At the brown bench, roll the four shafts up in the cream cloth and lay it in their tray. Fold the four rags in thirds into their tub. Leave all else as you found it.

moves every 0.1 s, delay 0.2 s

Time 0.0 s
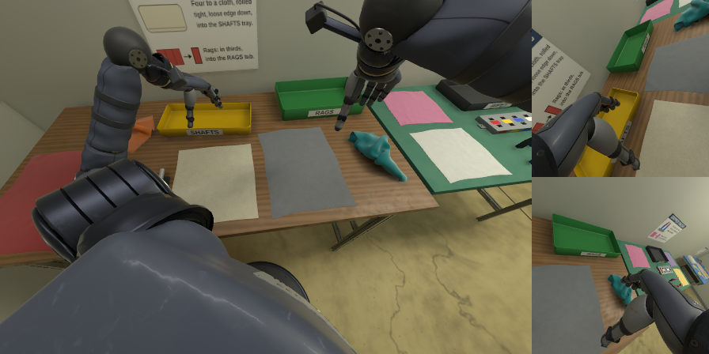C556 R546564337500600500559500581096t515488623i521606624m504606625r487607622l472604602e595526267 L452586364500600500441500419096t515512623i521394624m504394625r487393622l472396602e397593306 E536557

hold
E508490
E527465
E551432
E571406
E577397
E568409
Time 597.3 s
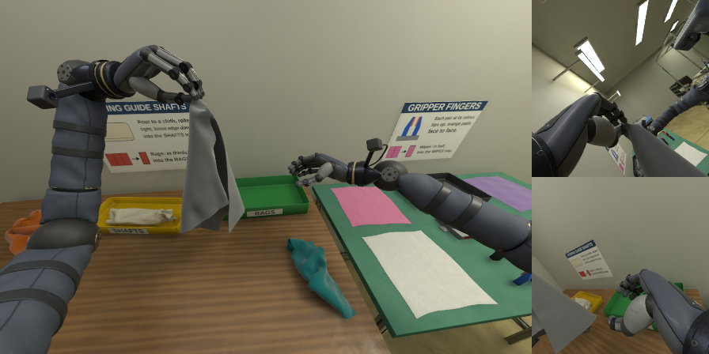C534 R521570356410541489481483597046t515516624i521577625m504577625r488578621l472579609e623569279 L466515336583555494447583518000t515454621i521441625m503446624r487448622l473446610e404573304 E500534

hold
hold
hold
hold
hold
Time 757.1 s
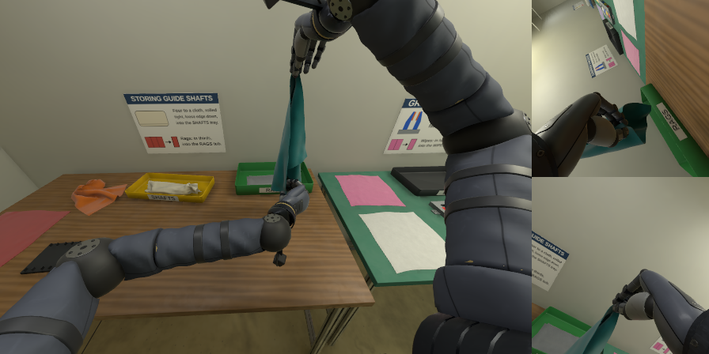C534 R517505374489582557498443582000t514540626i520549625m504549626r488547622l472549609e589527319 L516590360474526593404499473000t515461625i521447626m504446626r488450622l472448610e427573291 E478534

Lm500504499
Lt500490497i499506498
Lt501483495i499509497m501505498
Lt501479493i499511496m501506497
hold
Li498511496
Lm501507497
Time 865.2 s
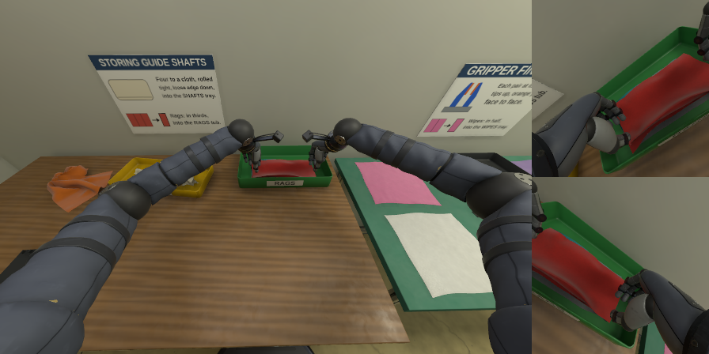C544 R546609382493600496493504600025t515527624i521567625m504567625r488568621l472569610e606561300 L490609381507600496495496400024t515472624i521433625m504433625r487433622l472431609e422576311 E500544

R500472499503500500500 L500472499503500500500m500498500r500498500
R500475499i500501500m500501500r500501500 L500474499
R500483499501500500500 L500484499501500500500
hold
hold
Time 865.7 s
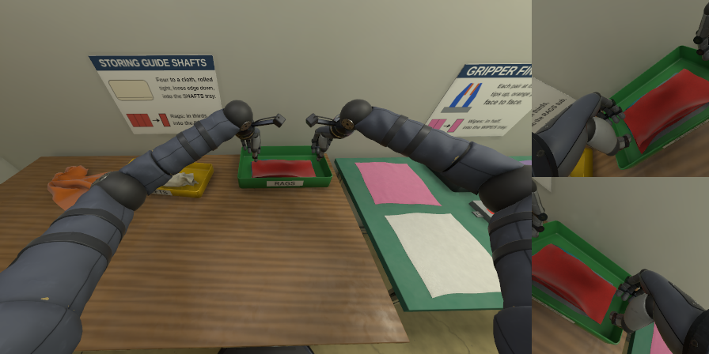C544 R546595381493600499493500600030t515524624i521569625m504569625r488570621l472571610e607556299 L490596380507600500496500400030t515475624i521431625m504431625r487430621l472428609e421571312 E500544

hold
hold
R492498493500501500500 L490498495500503500500
R485497487500502500500 L479495490500506500500
R481496484 L473493488500507500500
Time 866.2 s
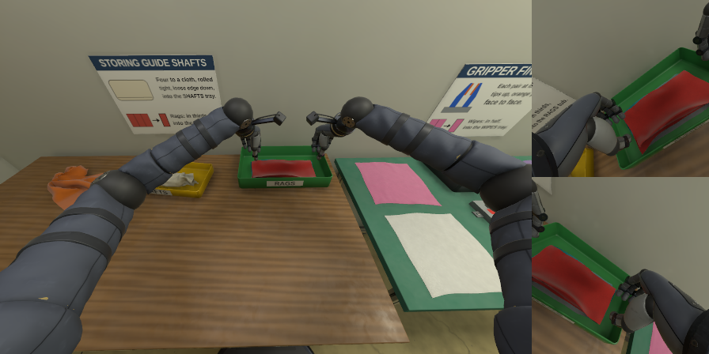C544 R544595380493600499493500600030t515524624i521569625m504569625r488570621l472571610e607556299 L489595379507600499494500400030t515475624i521431625m504431625r487430621l472428609e420571312 E500544

R481496484500502500500 L474494488500507500500
R482496485500502500500 L476494488500506500500e473497489
R483496486500502500500 L477495488500506500500
R482496485500502500500 L476494488500507500500
R481496484500502500500e494495505 L475494488499507500500
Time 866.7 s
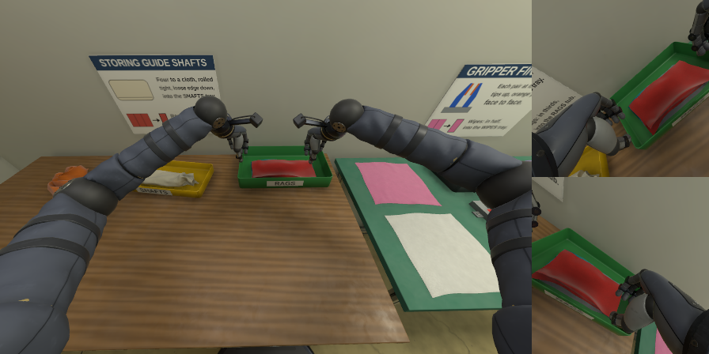C544 R536593373493600500496500600030t515524624i521569625m504569625r488570621l472571610e606555300 L477592374507600499483500401030t515475624i521431625m504431625r487430621l472428609e408571307 E500544

R482497484500502500500e493494505 L475494489499507500500
R484497486 L477494489500506500500
R490498492 L486496493500504500500
R496499497
hold
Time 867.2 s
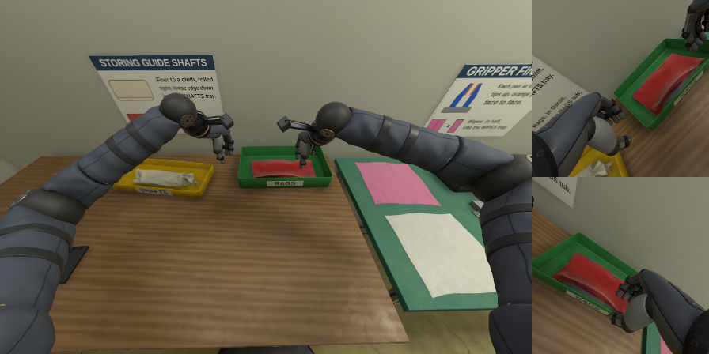C544 R527592365493600500499500600030t515524624i521569625m504569625r488570621l472571610e602553303 L465589368507600498471500404030t515475624i521431625m504431625r487430621l472428609e395571299 E500544

hold
hold
E500495
R500500500500501500500 E500491
E500491
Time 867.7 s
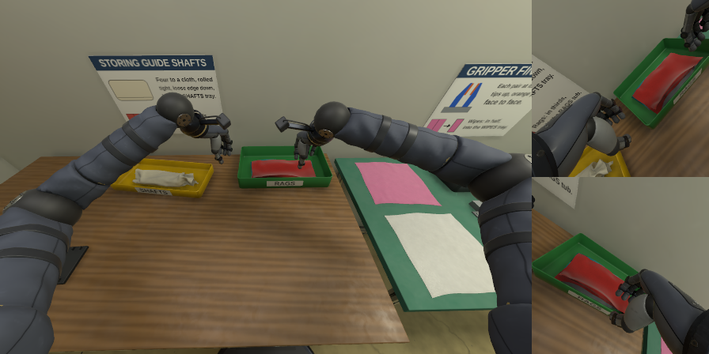C544 R527592365493600500499500600030t515524624i521569625m504569625r488570621l472571610e602553303 L465589368507600498471500404030t515475624i521431625m504431625r487430621l472428609e395571299 E500544

hold
hold
hold
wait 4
B500500497
B499500492
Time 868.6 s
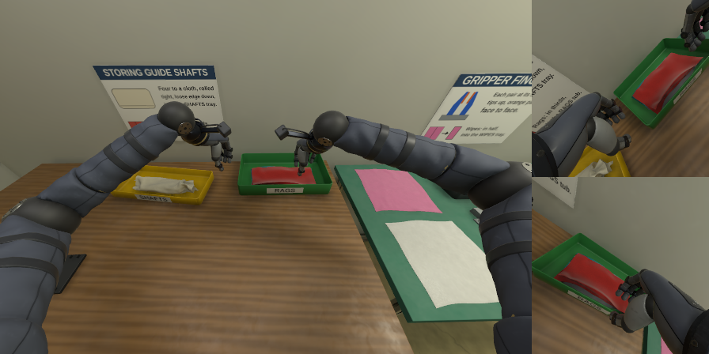C542 R527593365493600500500500600030t515524624i521569625m504569625r488570621l472571610e602554302 L465590367506600498471500404030t515475624i521431625m504431625r487430621l472428609e395571299 E500542

B498500485
B497500478
R502499499 B497500471
B496500464
L501500500 B495500458
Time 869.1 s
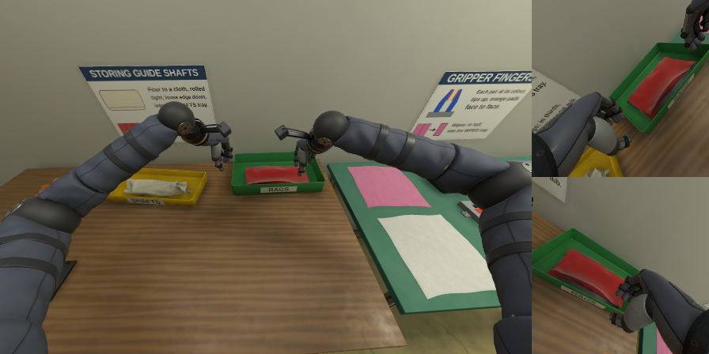C542 R527592365493600500500500600030t515524624i521569625m504569625r488570621l472571610e602554302 L465590367507600498471500404030t515475624i521431625m504431625r487430621l472428609e395571299 E500542

B494500453
B493500447
R501500499 L501499499 B493500441
B493500436
B492501432
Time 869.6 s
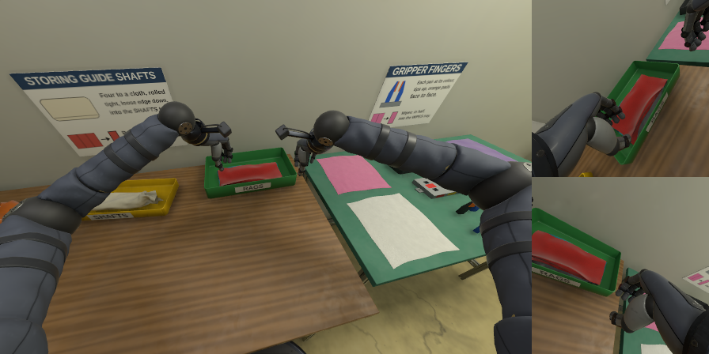C542 R527592365493600500500500600030t515524624i521569625m504569625r488570621l472571610e602554302 L465590367507600498471500404030t515475624i521431625m504431625r487430621l472428609e395571299 E500542

L501500500 B491501428
B491501425
B490501422
B490501419
L500500500 B490501417
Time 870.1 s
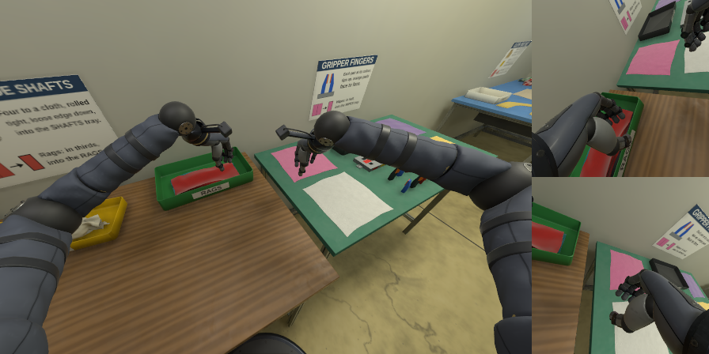C542 R527593365493600500500500600030t515524624i521569625m504569625r488570621l472571610e600554306 L465590367506600498471500404030t515475624i521431625m504431625r487430621l472428609e393571297 E500542

R501499499 B490501415
B489501414
B489501414
B490501414
B490501414
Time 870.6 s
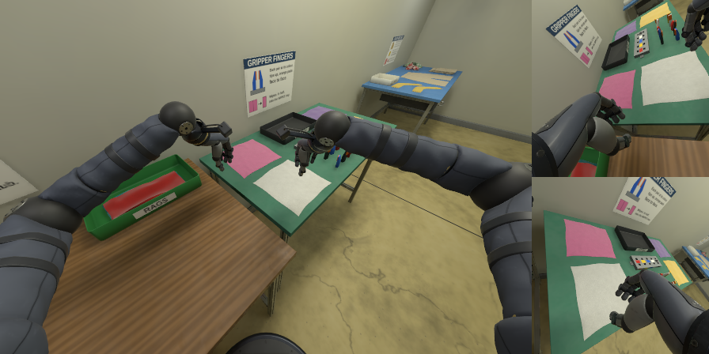C542 R527592364493600500500500600030t515524624i521569625m504569625r488570621l472571610e603554302 L465590367506600498471500404030t515475624i521431625m504431625r487430621l472428609e395571299 E500542

L500500500 B490501415
B490501418
B490501420
B491501423
R499500500 B491501426
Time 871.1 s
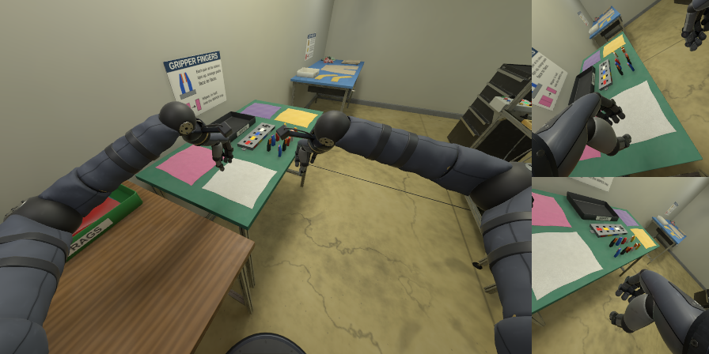C542 R527592364493600500500500600030t515524624i521569625m504569625r488570621l472571610e602554302 L465590367506600498471500404030t515475624i521431625m504431625r487430621l472428609e395571299 E500542

B492501430
B492501434
B493501439
B493501444
B494501449
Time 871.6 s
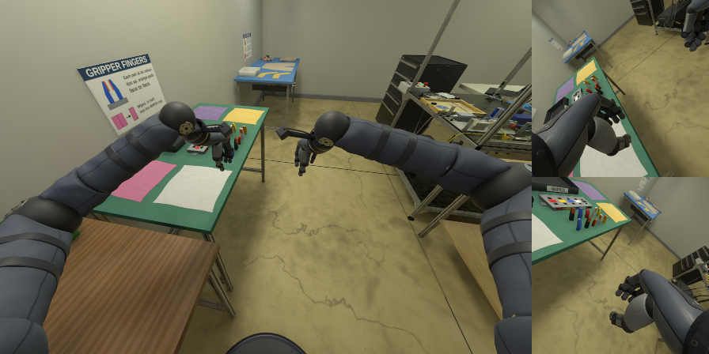C542 R527593365493600500500500600030t515524624i521569625m504569625r488570621l472571610e602554302 L465590367506600498471500404030t515475624i521431625m504431625r487430621l472428609e395571299 E500542

R499500500 L498500500 B495501455
B495501461
R499500500 B496500467
B497500474
B498500481
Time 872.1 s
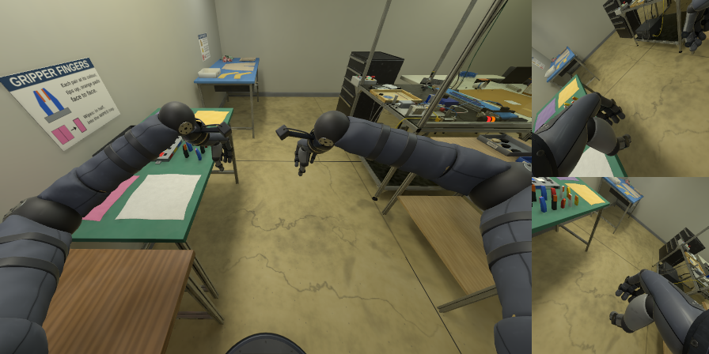C542 R527593365493600500500500600030t515524624i521569625m504569625r488570621l472571610e602554302 L465590367506600498471500404030t515475624i521431625m504431625r487430621l472428609e395571299 E500542

R498500500 L499500500 B499500487
L498500499
B497500498
L499500500 B490500500
R500499499 B481500501
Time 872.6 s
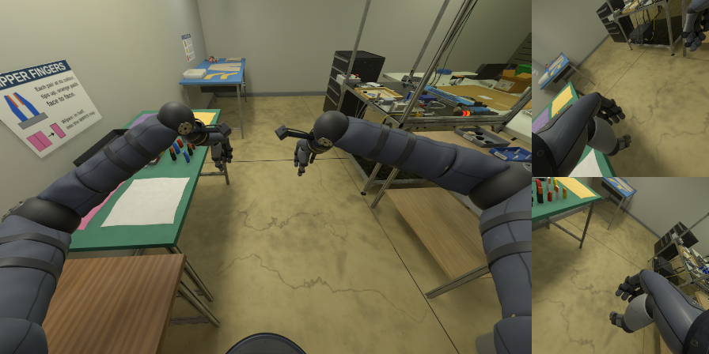C542 R527593364493600500500500600030t515524624i521569625m504569625r488570621l472571610e602554302 L465590367506600498471500404030t515475624i521431625m504431625r487430621l472428609e395571298 E500542

B472500502
B464500503
B457500503
B451500503
B445500502
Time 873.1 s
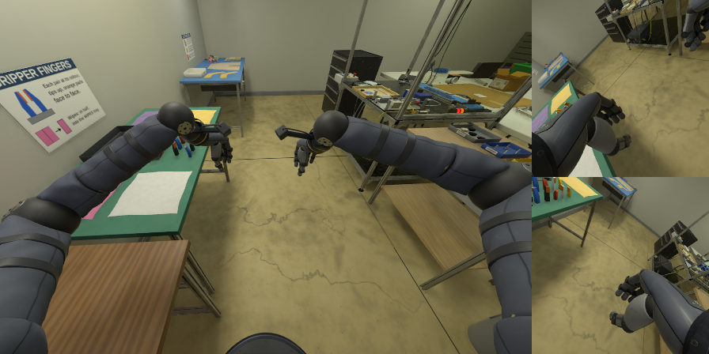C542 R527593364493600500500500600030t515524624i521569625m504569625r488570621l472571610e602554304 L465590367506600498471500404030t515475624i521431625m504431625r487430621l472428609e395571301 E500542

B439500502
B435500501
B432500501
B429500501
B428500501
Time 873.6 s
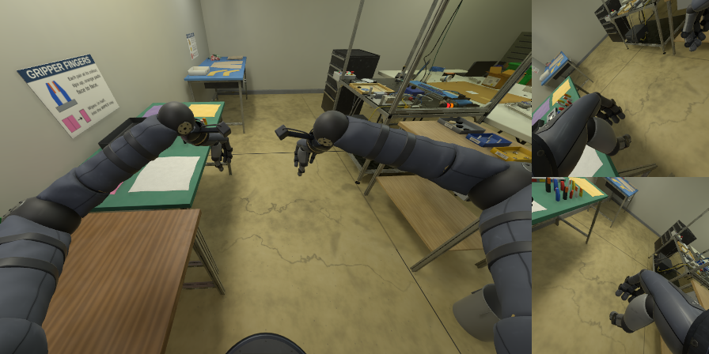C542 R527592365493600500500500600030t515524624i521569625m504569625r488570621l472571610e602554302 L465590367507600498471500404030t515475624i521431625m504431625r487430621l472428609e395572299 E500542

B428500501
B429500501
B431500501
B435500501
B439500501
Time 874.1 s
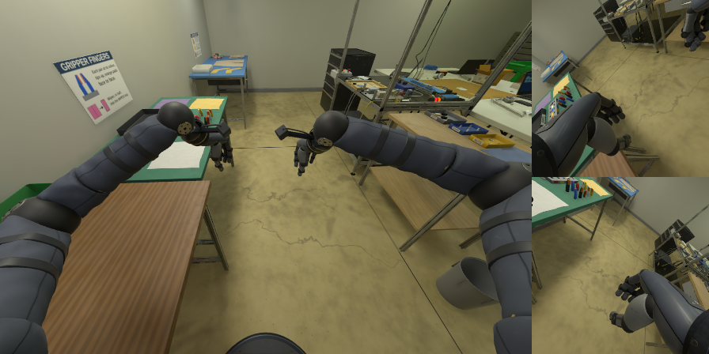C542 R527592365493600500500500600030t515524624i521569625m504569625r488570621l472571610e602554306 L465590367506600498471500404030t515475624i521431625m504431625r487430621l472428609e395572303 E500542

B443500501
B449500500
B456500500
B464500500
B472500500
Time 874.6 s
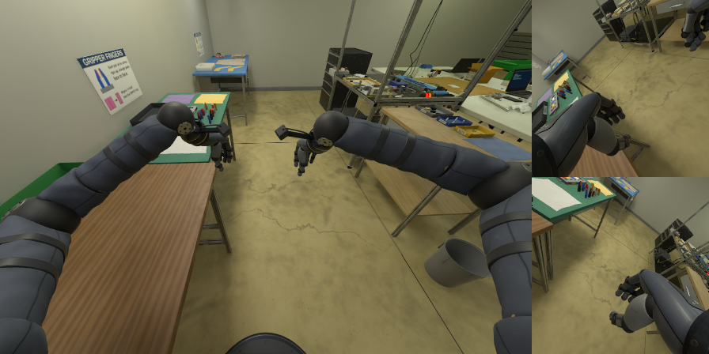C542 R527592365493600501500499600030t515524624i521569625m504569625r488570621l472571610e602554303 L465590367507600498471500404030t515475624i521431625m504431625r487430621l472428609e395572300 E500542

B480500500
B488500500
B495500500
B499500503
B500500508
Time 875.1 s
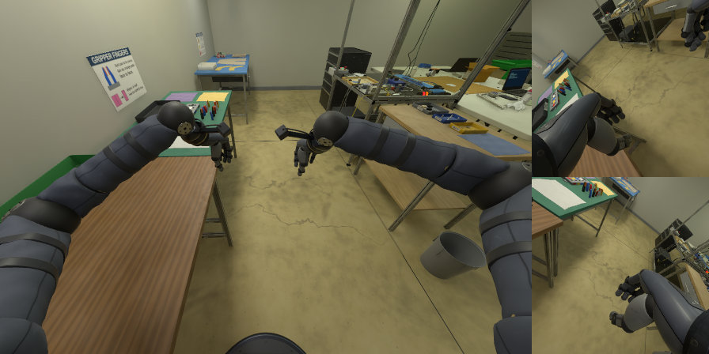C542 R527592365493600500500500600030t515524624i521569625m504569625r488570621l472571610e602554303 L465590367506600498471500404030t515475624i521431625m504431625r487430621l472428609e395572300 E500542

B500500515
B499500522
R498499499 B498500528
B497500534
L499500500 B497500540
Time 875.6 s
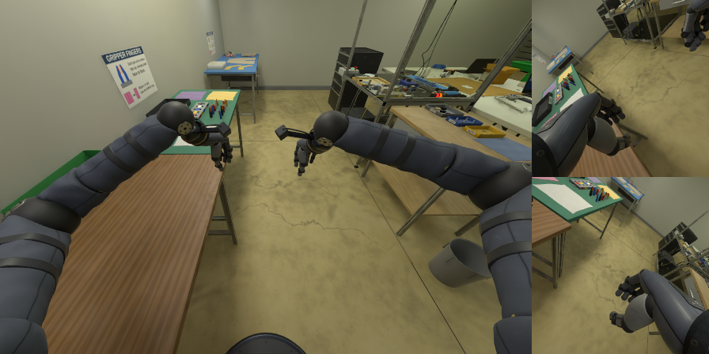C542 R527592365493600500500500600030t515524624i521569625m504569625r488570621l472571610e602554303 L465590367506600498471500404030t515475624i521431625m504431625r487430621l472428609e394572299 E500542

B497500545
R499500500 L499500499 B497500550
R499500500500499500500 L499500499 B496500555
B495500560
B495500564
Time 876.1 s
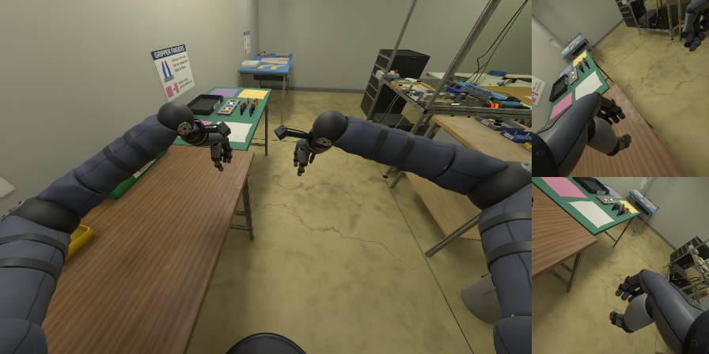C542 R526593365493600500500500600030t515524624i521569625m504569625r488570621l472571610e602554302 L464590367506600498471500404030t515475624i521431625m504431625r487430621l472428609e394572299 E500542

L499499499 B495500568
L499500500500499500500 B495500572
R499500500 B494500575
B494500578
L500499499 B494500581
